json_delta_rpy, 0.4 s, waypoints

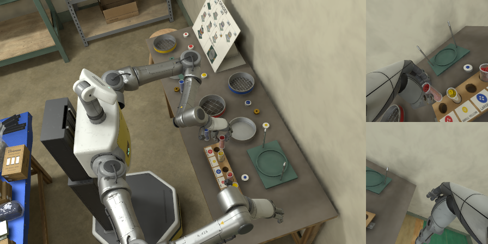R 622 -451 302, 0 0 -100, 100 0 0, 104, tips 9 -10 133, 25 112 135, 7 113 135, -11 113 131. L 554 -1 134, 1 -1 -100, -99 -15 -1, 20, tips 16 -33 134, 25 -69 135, 7 -69 135, -11 -47 60. Base. Camera 428 -920 1597, -2 58 -81, 99 -10 -10

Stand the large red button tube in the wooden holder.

{"right": {"position": {"x": 0.7, "y": 0.3, "z": -0.1}, "rotation": {"roll": -0.1, "pitch": -0.1, "yaw": 0.0}}, "left": {"position": {"x": -23.5, "y": 6.4, "z": -12.0}, "rotation": {"roll": 0.6, "pitch": 0.7, "yaw": 2.8}, "grip": 0.06, "thumb": {"thumb_x": 0.9, "thumb_y": -17.1, "thumb_z": -5.1}, "index": {"index_x": -1.1, "index_y": 9.1, "index_z": -3.1}, "middle": {"middle_x": -0.3, "middle_y": 8.3, "middle_z": -3.3}, "ring": {"ring_x": 0.0, "ring_y": -0.1, "ring_z": 0.0}}, "base": {"forward": 0.4, "left": -0.8, "turn_left": 0.0}}
